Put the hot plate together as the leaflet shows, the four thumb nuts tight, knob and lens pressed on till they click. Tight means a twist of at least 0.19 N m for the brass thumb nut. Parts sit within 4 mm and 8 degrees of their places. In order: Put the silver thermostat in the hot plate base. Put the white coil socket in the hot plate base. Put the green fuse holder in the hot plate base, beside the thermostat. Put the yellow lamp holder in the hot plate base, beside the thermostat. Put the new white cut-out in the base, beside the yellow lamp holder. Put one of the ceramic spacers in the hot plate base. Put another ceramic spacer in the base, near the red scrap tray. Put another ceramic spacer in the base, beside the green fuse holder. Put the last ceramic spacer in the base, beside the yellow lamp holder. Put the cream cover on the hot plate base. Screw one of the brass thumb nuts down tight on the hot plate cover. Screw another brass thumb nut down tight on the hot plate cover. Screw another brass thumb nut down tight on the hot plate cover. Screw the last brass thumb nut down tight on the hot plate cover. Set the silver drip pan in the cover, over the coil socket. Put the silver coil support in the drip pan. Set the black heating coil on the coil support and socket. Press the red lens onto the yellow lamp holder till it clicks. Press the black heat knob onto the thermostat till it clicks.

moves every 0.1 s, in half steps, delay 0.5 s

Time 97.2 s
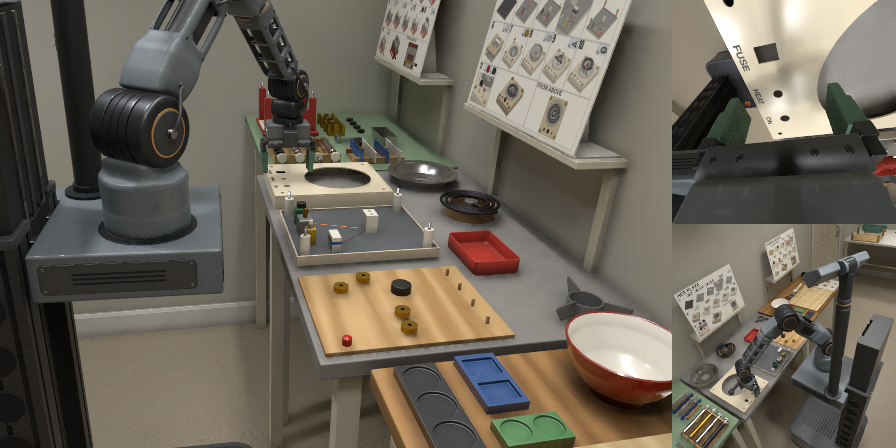C523 R474610586500600500597500524094e448504530

R500520500
R500542500
R501548502
R500538500
R500522497502500499500
hold
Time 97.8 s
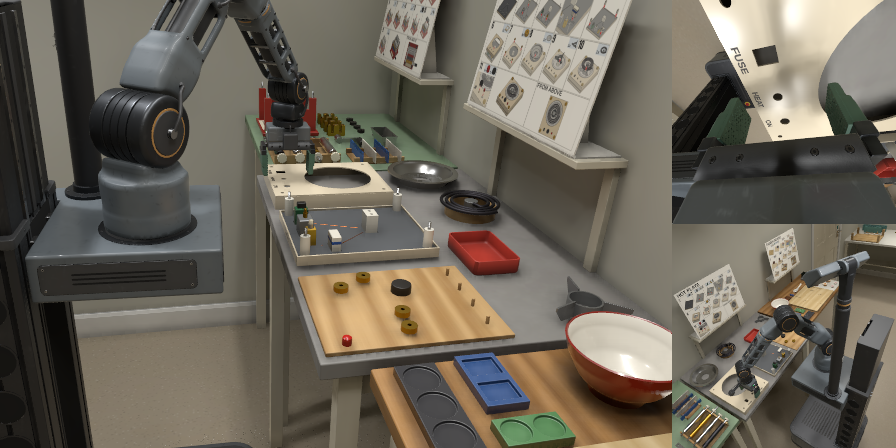C523 R474611586500600500597500524094e448504531

R500500500
R500498500500500500460
R500500500500500500460
R500500500500500500460
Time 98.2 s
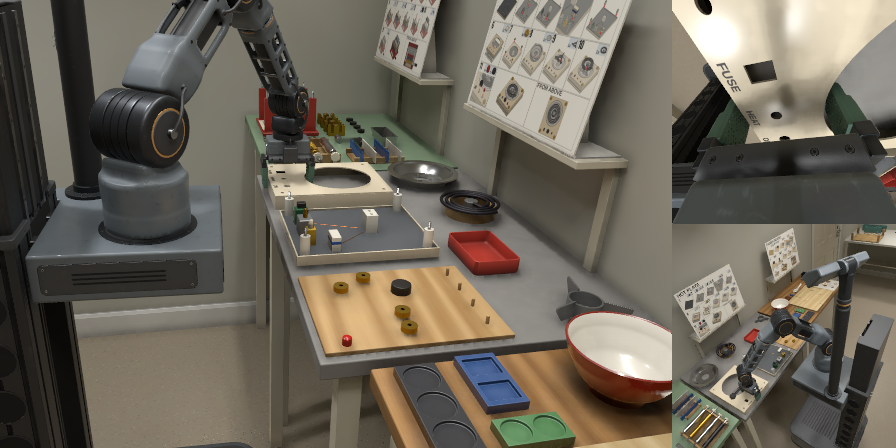C523 R474620587500600500597500524094e450509535

R500500500500500500460
R500500500500500500490
R500500500500500500490
R500500500500500500490
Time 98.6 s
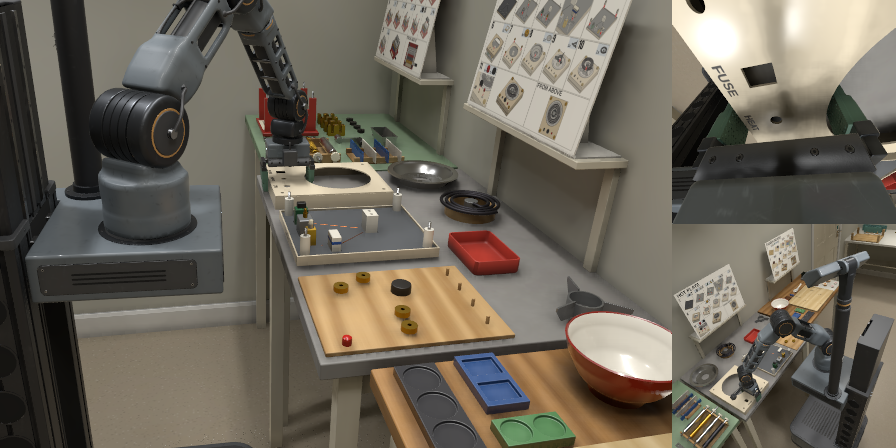C523 R474621586501600500597499524094e450509535

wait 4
R500492500
R500482500
R501462502
R503442498
R506422484
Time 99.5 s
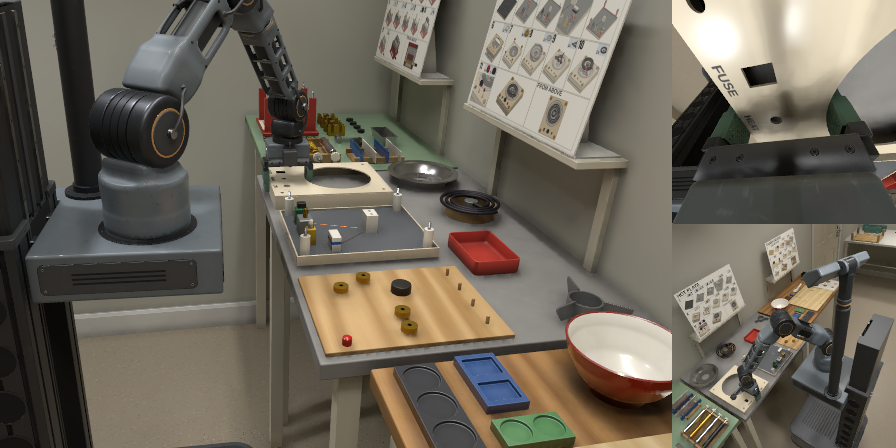C523 R474621586500600500597500524086e450509535

R509412464
R517424437
R522448413
R525472400
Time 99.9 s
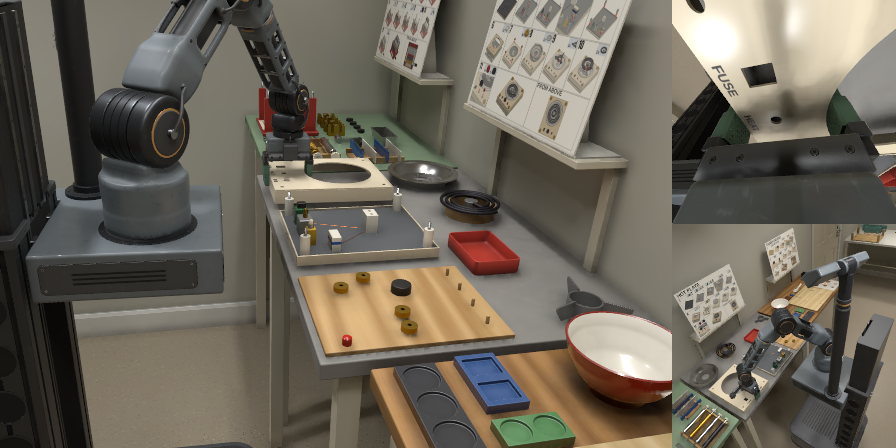C523 R474616586499600500597501524086e450507534

R525486397
R525494397
R526496394
R526496394
